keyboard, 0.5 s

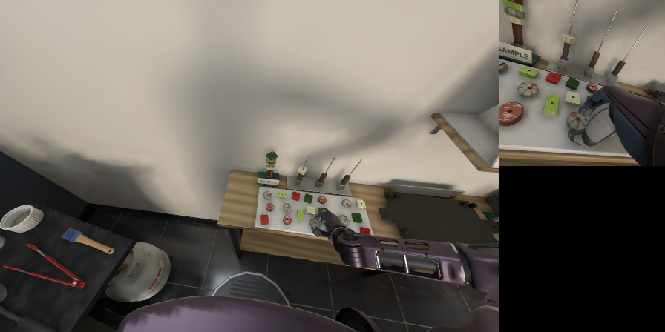R 244 623 221, -29 94 18, 48 -3 88, 18, tips 13 17 104, 13 60 105, 5 37 59, -8 34 53, -18 33 48. Base. Head 8 52. Camera 648, 0 79 62, 100 0 0

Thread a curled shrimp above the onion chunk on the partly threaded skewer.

> a2 r53 w18 e1 x16 thumb 0 4 -1 index 0 -3 -1 middle 0 0 -3 ring -1 0 -3 little 0 0 -2
